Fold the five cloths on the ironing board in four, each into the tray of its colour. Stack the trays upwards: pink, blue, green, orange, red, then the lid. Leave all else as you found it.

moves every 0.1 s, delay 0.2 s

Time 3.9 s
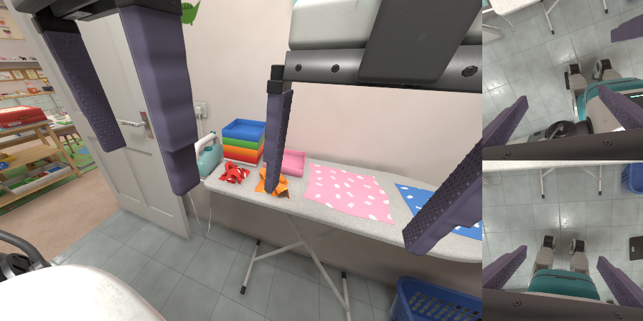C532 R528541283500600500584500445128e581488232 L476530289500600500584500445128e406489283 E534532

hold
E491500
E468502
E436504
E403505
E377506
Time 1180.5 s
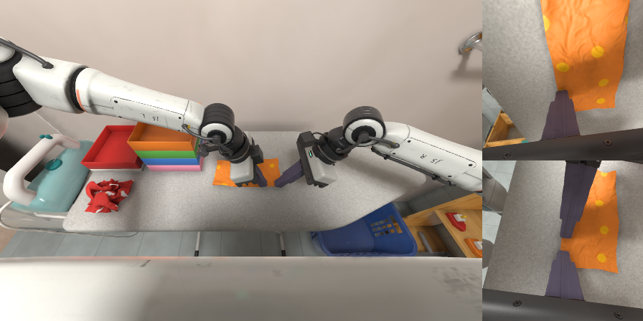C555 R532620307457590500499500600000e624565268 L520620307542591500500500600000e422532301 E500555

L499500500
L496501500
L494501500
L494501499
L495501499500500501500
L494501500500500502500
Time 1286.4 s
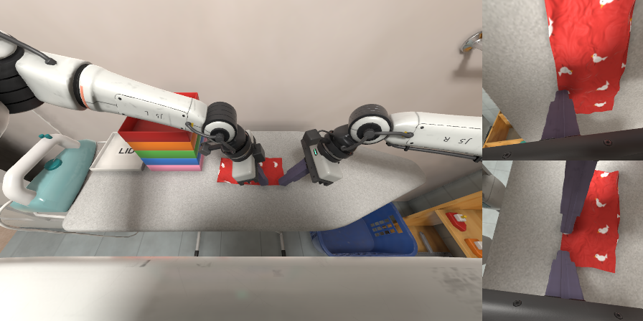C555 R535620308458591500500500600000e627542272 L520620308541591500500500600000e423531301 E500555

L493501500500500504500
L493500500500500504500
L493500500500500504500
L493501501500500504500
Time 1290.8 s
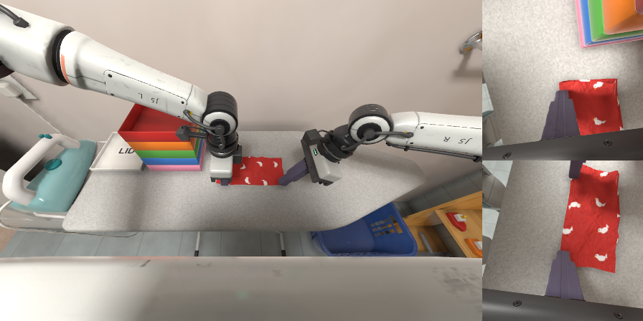C555 R535620308458591500500500600000e627542272 L489621308494600500500499600000e427519300 E500555

L495500501
L497500500
hold
hold
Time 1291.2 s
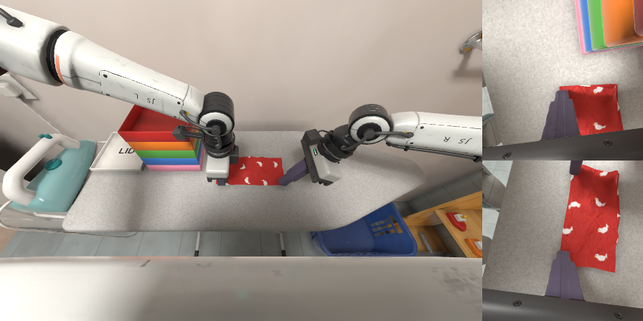C555 R535620308458591500500500600000e627542272 L487621308493600501500499600000e426518299 E500555

hold
L500501501
L500503501
L500504500
L500505500
hold
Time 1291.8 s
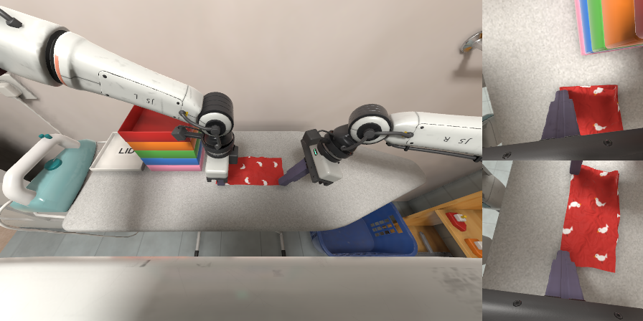C555 R535620308458591500500500600000e627542272 L487621308493600501500499600000e426519299 E500555

hold
R502489500 L500490500
R505476500500500501510 L500477500499502500510
R509474502500500502507 L503476501499507499507
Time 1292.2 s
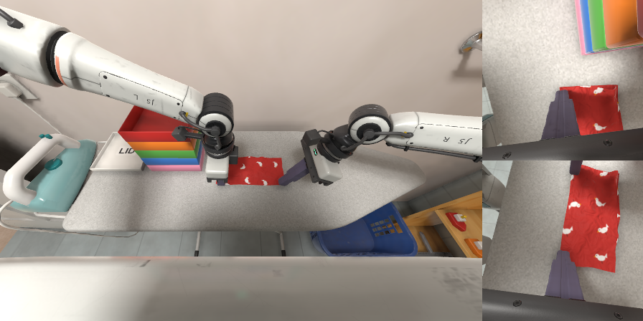C555 R536616308458591500500500600000e627541271 L487618308493600501500499600000e425518298 E500555

R513481502500500502510 L507484501499511499510
R517487505499500502500 L512490503499513499500
R521489507499500503511 L517492504499515498515
R523490508500500503500 L520493504499515498500
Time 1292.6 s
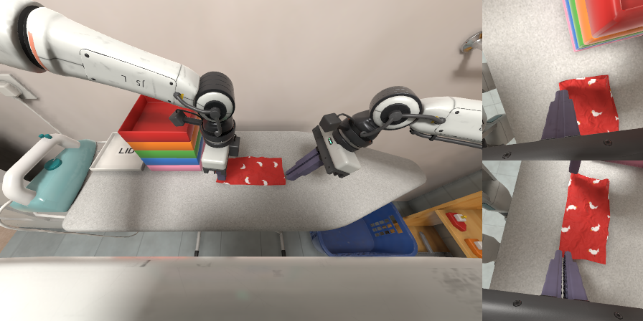C555 R542609310455589500500500600005e631539265 L491611309495600500517501599005e425515298 E500555

R523491509500500503507 L522494504499516498517
R521491510500499503500 L522497505499516497500
R519491509500499503505 L521499505499516497504
R517491509500500503500 L519500505500517498500
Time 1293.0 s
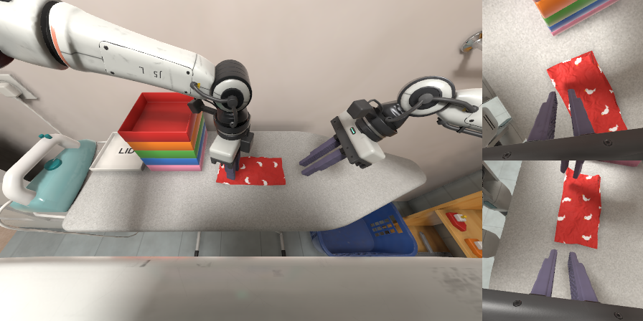C555 R551604314450587499499500600026e634539259 L500609311499600499540501592026e430517299 E500555

R515491509500500503504 L518500506500517499504
R513491509499500502500 L517500506500517500500
R512492510500500502505 L517500506500518500504e517502502
R511492510500500503500 L517500506501518500500
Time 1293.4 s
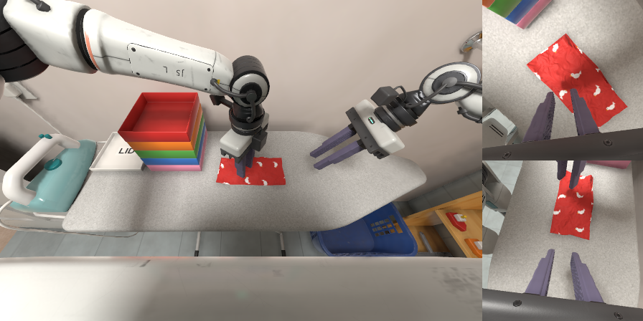C555 R557601317447585499499501600030e635539256 L507609313499600499560501580029e437520301 E500555

R511492509500501503505 L516500506501518500504
R510492509500500502500 L516501506500518500500
R510492509500500502504 L516501506500517500503
R509491509500500503500 L517500506500517499500
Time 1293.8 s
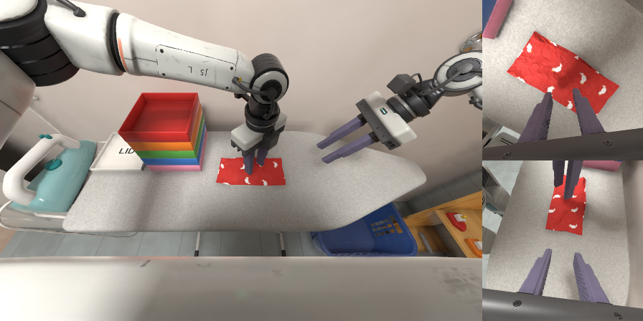C555 R563597322443582499499500600044e636539256 L515609316499600499582501558041e444522302 E500555

R509491508500500503500 L517500505500517499500
R507491507500500502500 L516502504500516500500
R507492507500500502500 L516504504500516501503
R507491507500500503500 L516506503500515501500
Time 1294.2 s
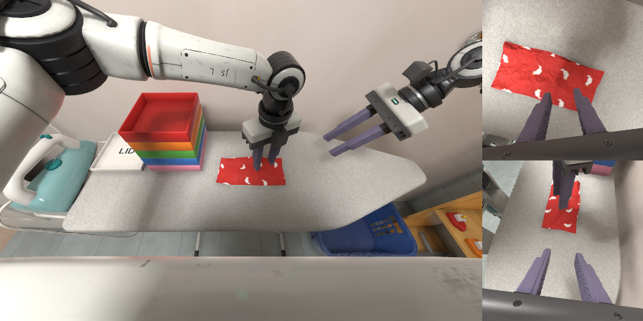C555 R566593325440580499499501600044e635539256 L523610318499600499594501535044e451525302 E500555

R507492506 L516509503500515501500
R505492506500500502500 L515510503500514501500
R505492505500500502500 L514511502500513501500
R505492505500500502500 L514511502500513501500
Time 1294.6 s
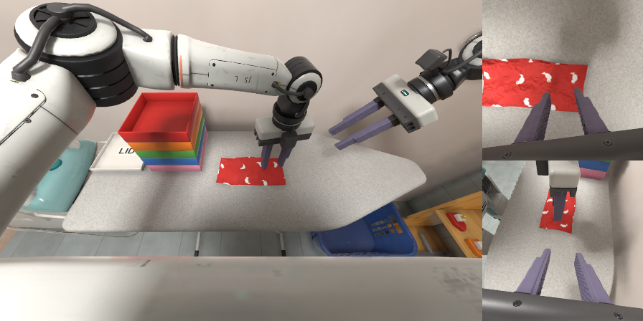C555 R569589328438578499499501600044e635538257 L529613319497600499599503516043e460529301 E500555

R503493504500500502500 L512509502500511501503
R502496502 L507505501500506501500
L502502501500502500500
hold
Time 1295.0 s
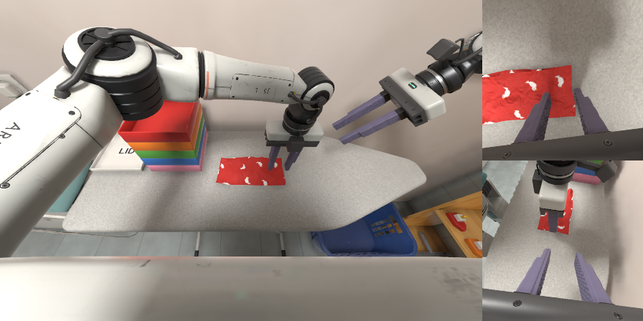C555 R570587329436577499499501600044e635538258 L534617320495600499600505501043e466533300 E500555

hold
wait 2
L500504500501500500500
L500508500
L500509499
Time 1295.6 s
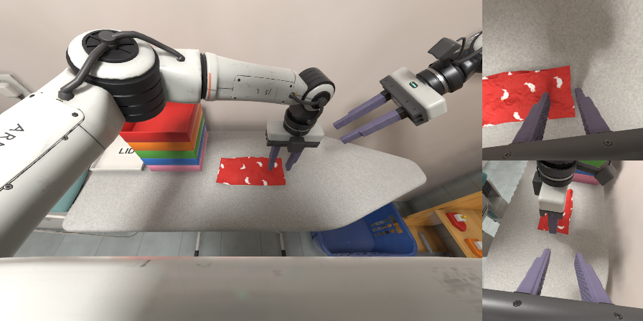C555 R570587329436577499499501600044e635538258 L534617320496600499600504500046e466533300 E500555

L501508500501500499500
L501505500
hold
hold
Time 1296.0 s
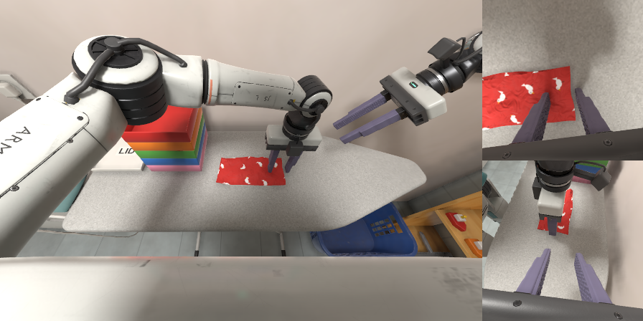C555 R570587329436577499499501600044e635538258 L534621320496600501600504500046e466535300 E500555

L500500500
L500502500
L500505500
L500506500
L500507500
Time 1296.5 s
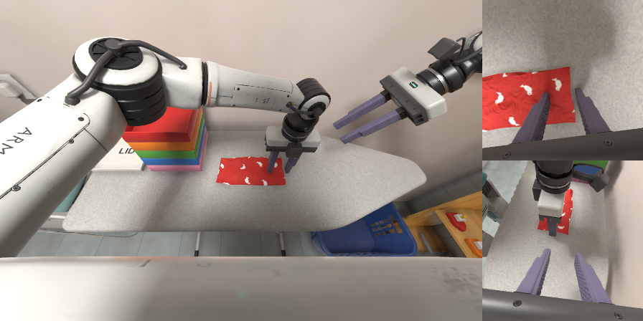C555 R570587329436577499499501600044e635538258 L534621320497600501600503500046e466535300 E500555

hold
R500501501
hold
hold
L499506500500500501494
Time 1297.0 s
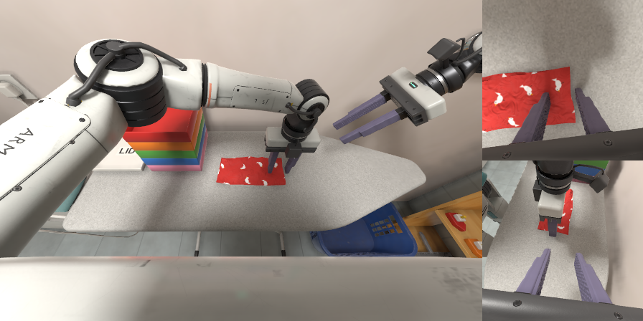C555 R570587329436577499499501600044e635538258 L534621320497600500600503500046e466536301 E500555

L498506500
L497505500500500502488
L496505500
L494505500500500502485
L494505500500500502500
L495505500500500502494
L494505500
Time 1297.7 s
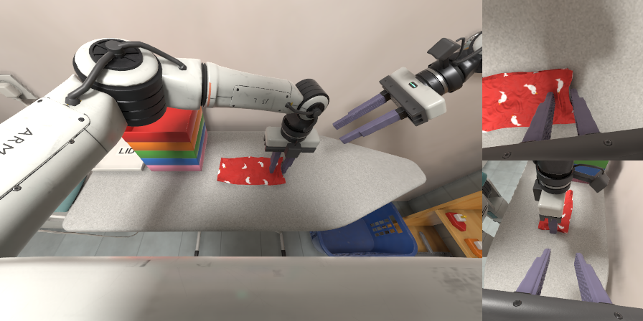C555 R570587329436577499499501600044e635538258 L533621320496600500600504500028e466535301 E500555

L494505500500500502494
L493505500500500503500
L495505500500500502495
L494505500500500502500
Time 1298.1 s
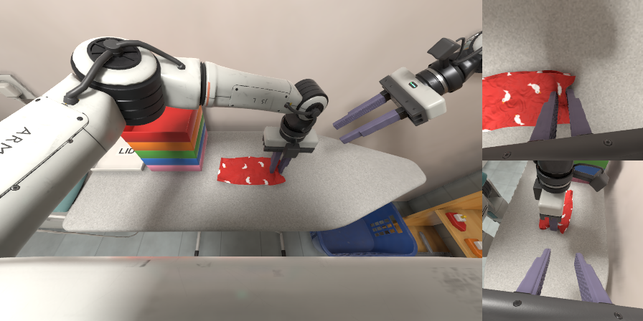C555 R570587329436577499499501600044e635538258 L532621320494600501600506501017e466535301 E500555

L494504500
hold
hold
hold
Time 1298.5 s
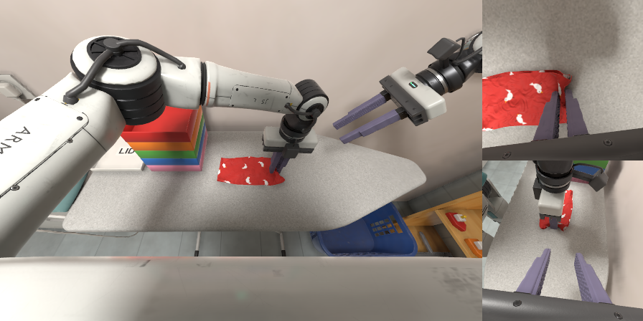C555 R570587329436577499499501600044e635538258 L530621320493600501600507501012e465535301 E500555

L498500500500500501494
L496499501500500501494
L496500501500500501494
hold
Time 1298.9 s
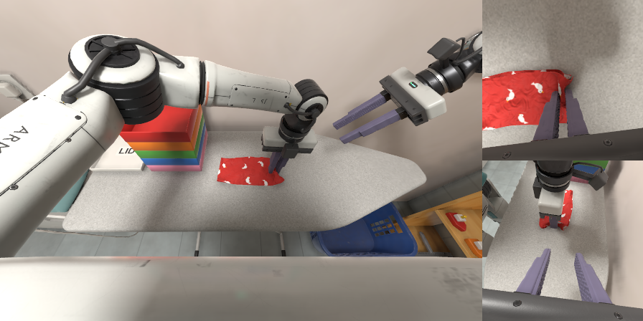C555 R570587329436577499499501600044e635538258 L529621320492600501600508501012e465534301 E500555

hold
hold
hold
L500500500500500500490
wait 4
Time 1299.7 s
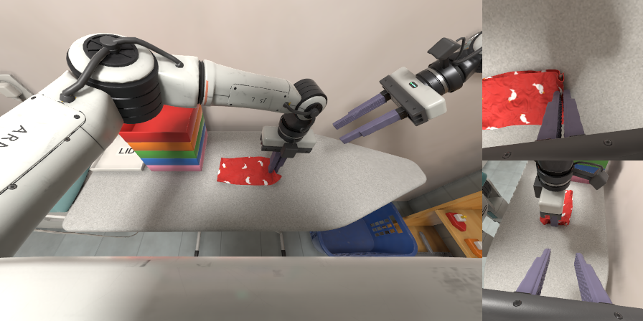C555 R570587329436577499499501600044e635538258 L529621320491600501600509501005e465534301 E500555

hold
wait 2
L500497500
L499494500
L499492500
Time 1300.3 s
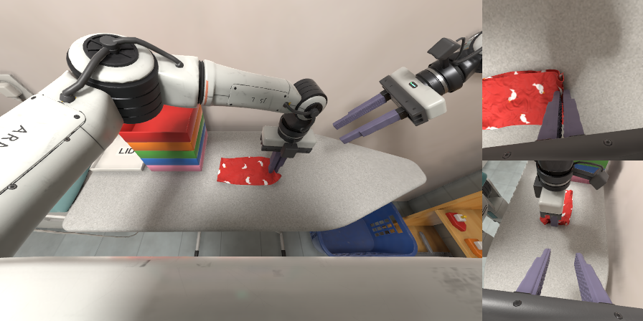C555 R570587329436577499499501600044e635538258 L529620320491600501600509501005e465534301 E500555

L499492500
hold
L500498500
hold
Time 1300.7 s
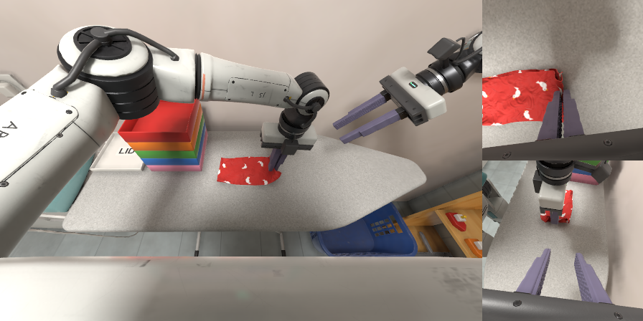C555 R570587329436577499499501600044e635538258 L528618320491600501600509501005e464532301 E500555

L500500500
hold
L499499500
L494493500500500498500
R499499500 L489486500500500497500
R498498501501500501500 L486482500499500497500
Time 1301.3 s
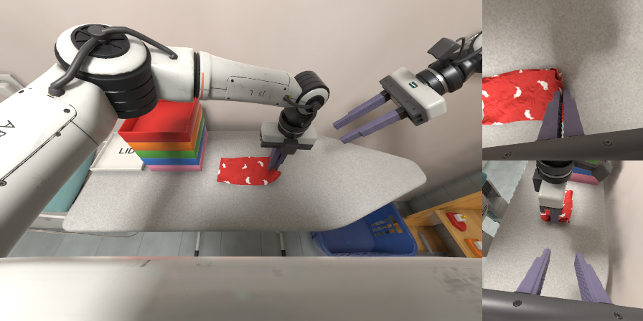C555 R570587329436577499499501600044e634538258 L527616320492600501600508501005e462531301 E500555

R498498501 L486481500499500498500
R498499500 L486480501499500497500
R497498501 L484480501499500497500
R495497501500501500500 L483479501500500497500
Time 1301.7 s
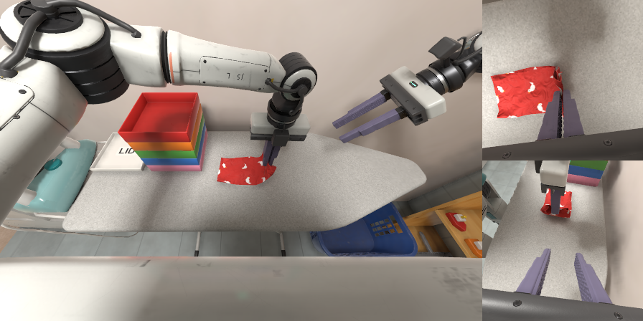C555 R569586330435576500499500600044e635538258 L520607320498600500600502501005e452526302 E500555

R495496501 L483479501500500497500
R496496501500500501500 L483478501499500497500
R495495502 L483477501499501497500
R492495503500500502500 L482476502500500498500
